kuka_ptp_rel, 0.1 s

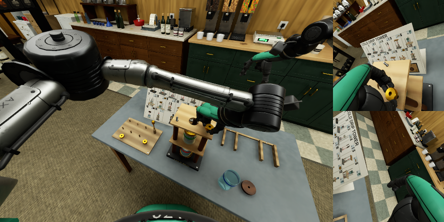R joints 78 69 -62 93 77 -69 1, 559 -369 1119, 3 -12 -99, 95 32 -1, 95, tips 15 -9 124, 24 102 126, 6 102 126, -10 40 66, -21 39 60. L joints 101 -6 -95 102 64 -101 119, 350 -147 1058, 1 1 -100, -97 -23 -1, 21, tips 15 -29 124, 23 -66 125, 6 -65 125, -10 -42 56, -22 -42 51. Torso joints 331. Base. Head 0 43. Camera 103 0 1389, 70 0 -72, 0 -100 0

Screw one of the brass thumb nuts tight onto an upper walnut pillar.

R: PTP_REL {A1 0.00, A2 0.02, A3 0.00, A4 0.05, A5 -0.01, A6 0.00, A7 0.03}
R: GRIP(95.6)
L: PTP_REL {A1 -0.21, A2 -0.01, A3 -0.20, A4 -0.03, A5 -0.24, A6 0.12, A7 0.06}
L: GRIP(6.0)
